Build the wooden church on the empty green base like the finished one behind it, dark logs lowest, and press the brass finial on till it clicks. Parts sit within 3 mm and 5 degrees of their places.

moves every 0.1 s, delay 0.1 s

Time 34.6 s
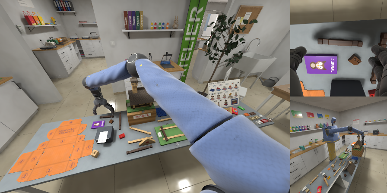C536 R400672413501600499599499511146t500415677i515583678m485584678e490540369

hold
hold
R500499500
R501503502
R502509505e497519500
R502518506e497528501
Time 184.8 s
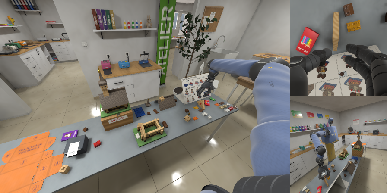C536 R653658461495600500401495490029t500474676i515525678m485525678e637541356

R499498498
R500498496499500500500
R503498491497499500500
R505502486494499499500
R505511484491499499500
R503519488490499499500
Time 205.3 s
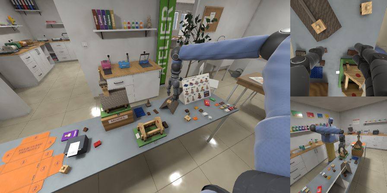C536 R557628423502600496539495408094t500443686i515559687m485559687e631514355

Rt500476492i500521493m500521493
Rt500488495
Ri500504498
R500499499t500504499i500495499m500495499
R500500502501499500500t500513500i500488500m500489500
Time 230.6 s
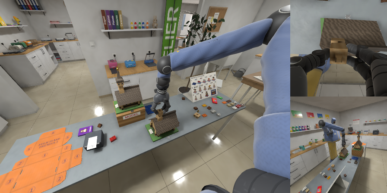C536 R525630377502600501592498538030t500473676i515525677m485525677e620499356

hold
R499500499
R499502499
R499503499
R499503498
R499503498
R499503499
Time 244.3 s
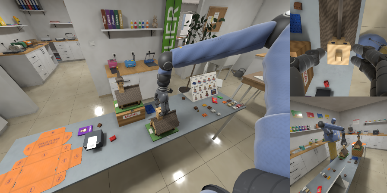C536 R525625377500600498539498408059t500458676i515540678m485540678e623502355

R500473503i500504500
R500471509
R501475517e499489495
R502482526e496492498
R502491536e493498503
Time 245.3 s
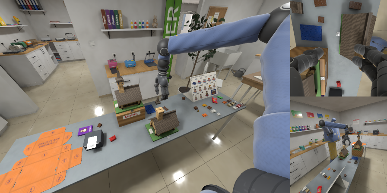C536 R528614405500600497539497408067t500455676i515543678m485543678e618498356

R505520560502501499500e475516520
R506521561e473517521
R505523560e470520522
R505525559e468521522
R505529555502501500500e467525522
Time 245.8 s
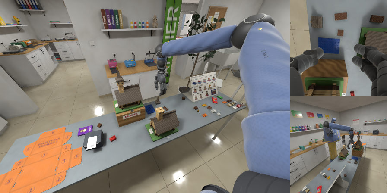C536 R531625438501600497538497408067t500455676i515543678m485543678e604505366

R504532550e467528521
R503534541
R502534533e476535517
R502536525e484542515
R502538518
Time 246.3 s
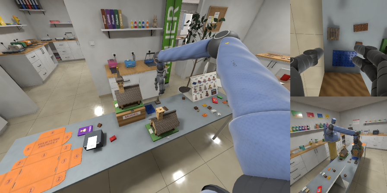C537 R534644464501600497537497407067t500455676i515543678m485543678e588518376

R501534510
R499526504
R499514500
R499504499
hold
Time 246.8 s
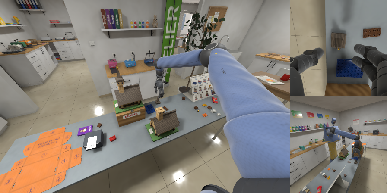C537 R534658468501600498537498407067t500455676i515543678m485543678e584531380

hold
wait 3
R500498498
hold
hold
hold
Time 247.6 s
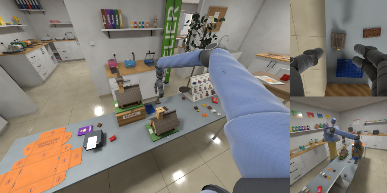C537 R534658468501600498537498407067t500455676i515543678m485543678e585531380

R501504499500501500500
R502512499
R502520499500501500500
R501525499500501500500e497526504
R500529498e498533504
R500531498e495532504
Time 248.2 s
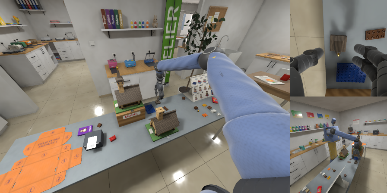C537 R535666468500600498536498407067t500455676i515543678m485543678e585537381

R500529498
R499524499t500504500i500496500m500496500
R499518499i500495500m500495500
R499513499t500504500
Rt500504500i500495500m500495500
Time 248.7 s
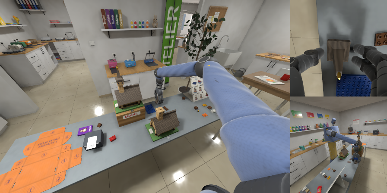C537 R535681468501600498535498407061t500457676i515541678m485541678e583548382

R499500499t500504500i500495500m500495500
Rt500504500i500495500m500495500
Rt500504500i500495500m500495500
Rt500500501i500499500m500500501
Rt500510498i500492498m500493498
Rt500522494i500484496m500484496
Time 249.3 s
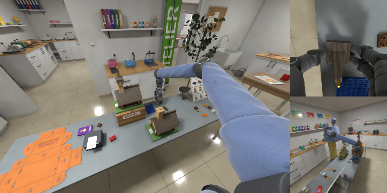C537 R535683468501600498536498407052t500461677i515535678m485535678e583549382

Rt500530490i500478494m500478493
R500496498
R500487498t500529490i500476493m500476493
R500475498
R500463494
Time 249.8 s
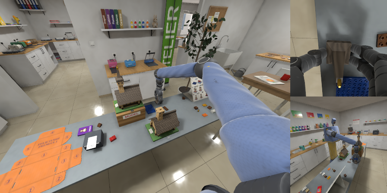C537 R535682468501600498536498407048t500464676i515534678m485534678e584548382

R501456487
R502454475
R503457464
R505461454e534473485
R505462448499499500500e537475482
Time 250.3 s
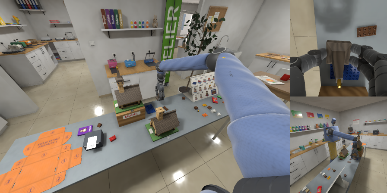C537 R536663461501600499536499407048t500464676i515534678m485534678e596534377

R505462444
R506463443
R505464443498499500500
R504464443e530483479
R504464443498499499500e528483479
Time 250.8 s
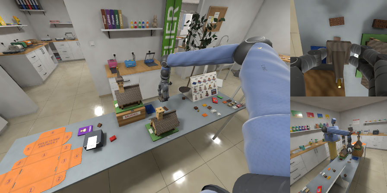C536 R539642431500600500537500407048t500464676i515534678m485534678e618522365

R503464443e526485479
R500464443e524486480
R498464445498499500500e520487481
R494465448e515487484
R490468451e509484487
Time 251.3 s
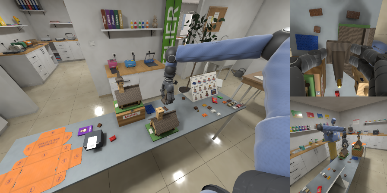C536 R540623402500600500538500408048t500464676i515534678m485534678e632513354

R482470457e496469490
R476475463499499499500e484456492
R471481468e479460496
R472490472e478466498
R480502481e484482501
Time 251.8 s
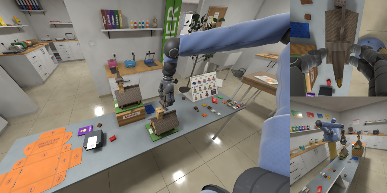C536 R531610382501600500539499408048t500464676i515534678m485534678e629496349

R489510490e493498504
R496510495e500507504
Re502505502
hold
hold
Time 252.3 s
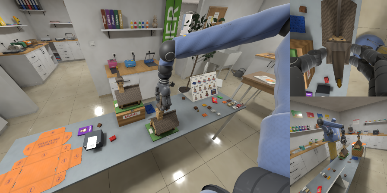C536 R526612376501600499539498408048t500464676i515534678m485534678e623492349

hold
hold
R499500500
R498502500
R497504499
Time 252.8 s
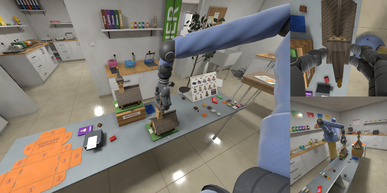C536 R526613376501600498539498408048t500464676i515534678m485534678e623492350

R497504499
R498504499500501500500
R499504499
R499503499
R499503499
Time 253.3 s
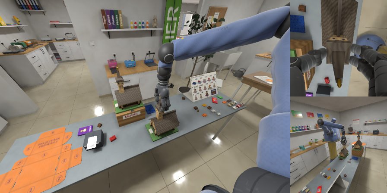C536 R525615377501600498539498408048t500464676i515534678m485534678e622493351

R499503499
R499503499
R499503499
R499503498
R499503498
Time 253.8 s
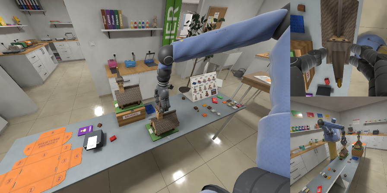C536 R525618377501600498539498408048t500464676i515534678m485534678e622495352

R499503499
R499502499
R499501499
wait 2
Rt500522494i500483496m500483496
Rt500509501i500492501m500492501
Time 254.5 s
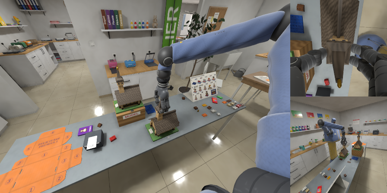C536 R525619377501600498539498408048t500464676i515534678m485534678e622496353

Rt500486507i500517506m500517506
Rt500458505i500541504m500541504
Rt500448499i500545500m500545500
Rt500460494i500540494m500540494
R499498498t500482495
Rt500493497m500511497
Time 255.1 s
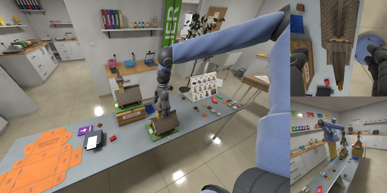C536 R525620377501600498538498408143t500415679i515580681m485580681e622496353

Rt500496498
R499496499i500501500
R499490499t500499500e500494496
R500484498t500507500i500493500m500494500
R501482499t500513500i500488500m500488500
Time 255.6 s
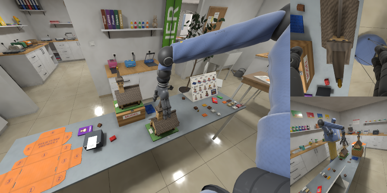C536 R525618377501600498538498408153t500407676i515591678m485591678e622494352

R503484501500501499500t500512500i500489500m500489500
R507490503500502499500t500509499i500489499m500490499
R512495505500503500500t500507500i500489500m500489500
R518501508500504500500t500506500i500489500m500489500
R523506511500505500500t500506500i500488500m500489500
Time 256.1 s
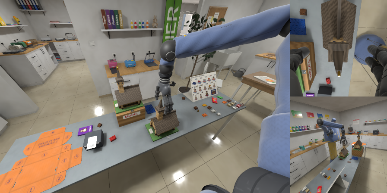C536 R528612378501600498536498407127t500423677i515573678m485574678e625492349

R528510514500507500500t500507500i500488500m500489500e521513492
R531513515500509500500t500508500i500488500m500489500e522515491
R532514515501510500500t500508500i500488500m500489500e523517490
R533515516501511500500t500508500i500488500m500489500
R533513516501511500500t500509500i500488495m500488498
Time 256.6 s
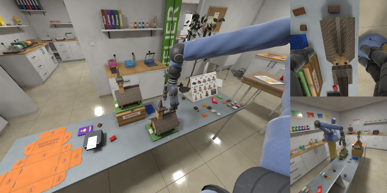C536 R543618386500600498523498403099t500434677i515555678m485557678e636499344

R533514516500511499500t500509500i500488489m500488493
R533514516500512499500t500510500i500487483m500488487e518516491
R532514516501513500500t500509500i500489487m500488484e517515490
R533514516501513500500t500511493i500490493m500490489
R533513516501513500500t500512488i500490498m500490495
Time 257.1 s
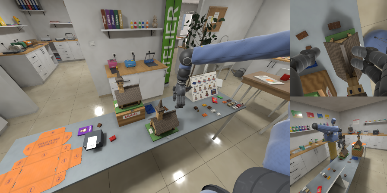C536 R561627395499600497501498400065t500448677i515534662m485536666e646508339

R533514516500514500500t500512484i500489499m500491498
R532514516500514500500t500512488i500495500m500494500e512514493
R532514516500514499500t500509493i500496500m500495500e510511494
R533513516501514499500t500507498i500498500m500495500e510513494
R533514516501515500500t500505500e510514494
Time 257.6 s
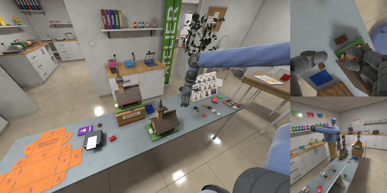C536 R576634404498600497479497402036t500466660i515523660m485525660e653515335

R533514516501515500500t500505500e509514495
R533514516500514500500t500503500m500499500e508514496
R532514516500514500500t500505499i500497499m500497499e508522498
R532514516500514500500t500505500i500499500m500499500e509524497
R533514516500514499500t500504499i500497499m500497499e506520499
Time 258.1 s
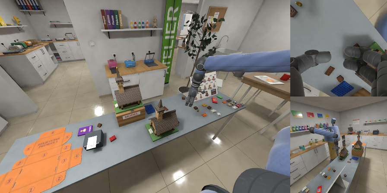C536 R596643414497600497452496413024t500474658i515520660m485520660e658523332

R533513516500513499500t500501500i500501500m500501500e503515501
R532513516501513500500e501511502
R532514516501513500500t500500501i500502501e500508502
R531514515500512500500e499511504
R529514514500510500500e500520505
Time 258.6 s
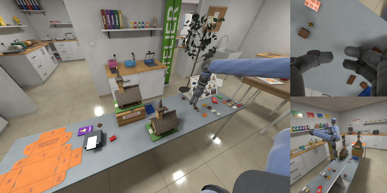C536 R612651422496600497433495426020t500478658i515520660m485520660e660530332

R527515513501510499500e500521505
R525515512501509499500e498513505
R522514511500508500500
R519515510500507500500
R517516509501506499500
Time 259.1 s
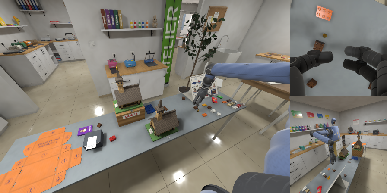C536 R627660429496600497421495439020t500478659i515521660m485520660e659536334

R516517507501505499500
R514518506501505500500e496516507
R510519504500505500500e496520507
R507519503500504500500
R503515501500503500500
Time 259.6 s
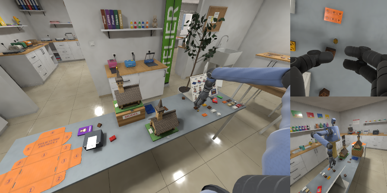C536 R636669434495600497415494448020t500478659i515521660m485520660e658543337

R501511500501502500500
R500505499
hold
hold
hold
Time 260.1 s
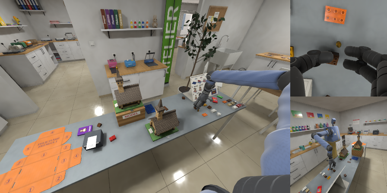C536 R638676435495600497413494451020t500478659i515521660m485520660e657545337

hold
R499504497
R498510496
R499516496
R499518498t500505500i500496500m500496500
R499516498t500506500i500495500
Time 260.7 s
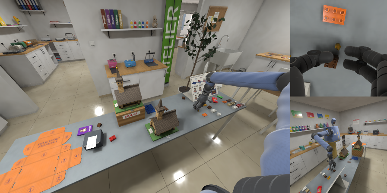C536 R638679434495600497413494451020t500478659i515521660m485520660e657547338

R499510499i500495500m500495501
R500504499t500504500i500495500m500495500
Rt500503500i500495500m500495500
Rt500503500i500495500m500495500
Rt500499500i500499500m500495500
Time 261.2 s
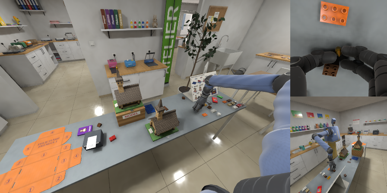C536 R638686434495600497413494451007t500485659i515514660m485514660e656550339

Ri500500499m500495500
Rt500502499i500498499m500500499
Rt500504498i500496499m500500499
Rt500505497i500496498m500500498
Rm500499499
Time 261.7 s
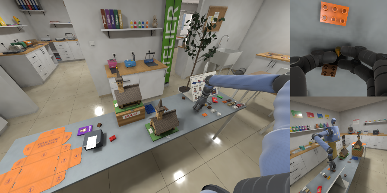C536 R638686434495600498413494451004t500485659i515513660m485509659e656550339

Ri500495498m500498499
R499496499
R499486499
R498475498t500505497
R496462497
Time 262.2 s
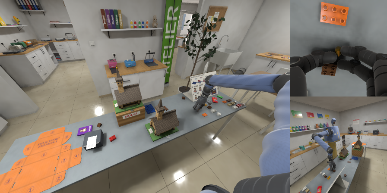C536 R638685434495600497413494451003t500485659i515513660m485508658e657549338

R492455495
R485452492t500506497i500494497
R476455488i500493497m500499500
R468457484499501500500
R461457480
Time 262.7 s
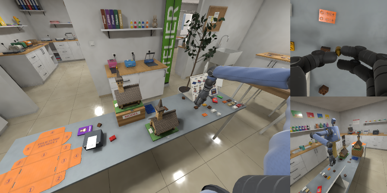C536 R632663431495600498413495451002t500485659i515513660m485507658e661542332

R455458477499501500500e501486497
R451460476499501500500
R448463474499502500500
R447465473
R447465473499502500500e493487506
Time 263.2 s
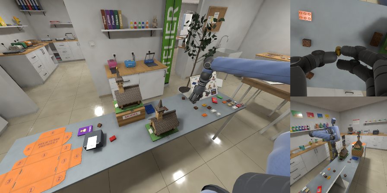C536 R609643420496600499411496454002t500486659i515513661m485507658e664537329

R446465474e491486509
R445465473498502501500e488482511
R445465473498502501500e485476512
R446465473e484475512
R446465473499501500500e482474513
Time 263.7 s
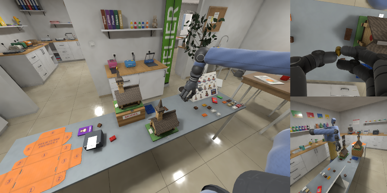C536 R581625407496600499410496457002t500486659i515513661m485507658e659527332

R446466473499502501500e480476514
R445466473499502501500e479475514
R445465473499502501500e476475515
R446465473e473475516
R445466473499501500500e472475516
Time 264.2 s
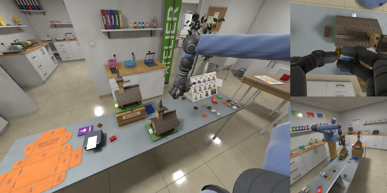C536 R554608394496600499409496460002t500486659i515513661m485507658e649513339

R446466474e470472515
R449469475499501501500e469461507
R456473478e469451498
R468485483e476459494
R480496489e484474495
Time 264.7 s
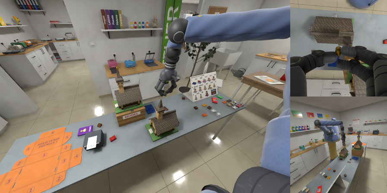C536 R529592381496600499408496461002t500486659i515513661m485507658e632493344

R490501495e494490498
R496500498
hold
hold
hold
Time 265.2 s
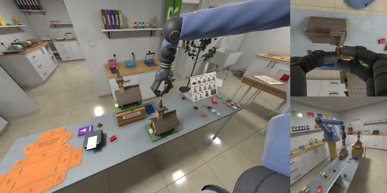C536 R524591379495600498408495461002t500486659i515513661m485507658e628485342

hold
hold
R498499498
hold
hold
